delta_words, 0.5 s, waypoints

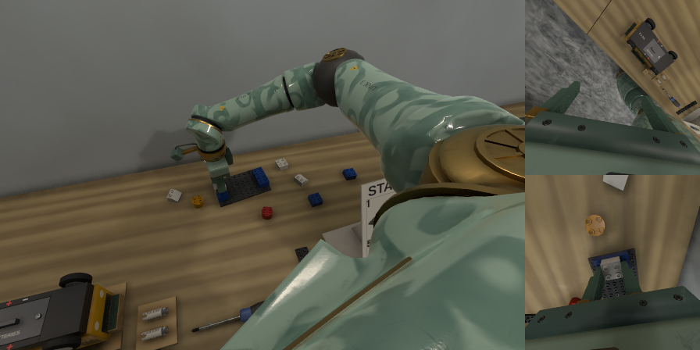R -123 552 432, 0 100 -1, -39 1 92, 31. L -488 172 -119, 0 100 0, 71 0 71, 110. Base. Head -45 50. Camera 600, 0 77 64, 100 0 0

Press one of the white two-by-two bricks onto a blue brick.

R right 1 down 9 tipaway 0 close 31 L away 1 tipaway 0 B500500500 E501500
